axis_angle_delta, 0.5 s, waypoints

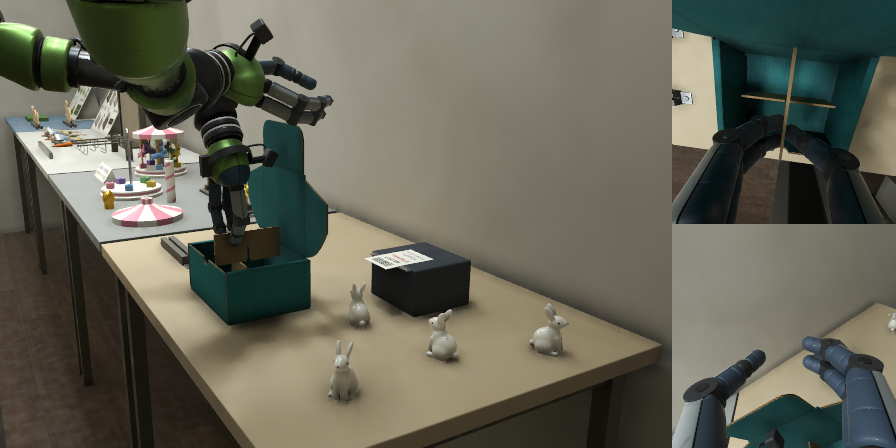R 391 -90 329, 95 -20 -24, -29 -80 -52, 40, tips 0 -29 145, 12 28 146, -12 28 146. L 323 25 110, 7 6 -100, -19 -98 -7, 0, tips 0 8 145, 12 -7 146, -12 -8 146. Base. Camera -205 -792 382, 65 71 -25, 74 -67 0

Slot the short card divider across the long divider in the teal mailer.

right position: 0.0 0.0 0.0; rotation: 0.18 0.96 -0.19 0.6; gripper: 4.0; thumb: 0.0 0.0 0.0; index: 0.0 0.0 0.0; middle: 0.0 0.0 0.0
left position: -0.1 0.0 -2.6; rotation: -0.42 0.39 -0.82 1.1; thumb: 0.0 -0.9 -0.5; index: 0.0 0.9 -0.4; middle: 0.0 0.8 -0.3
base: -0.1 0.0 0.0
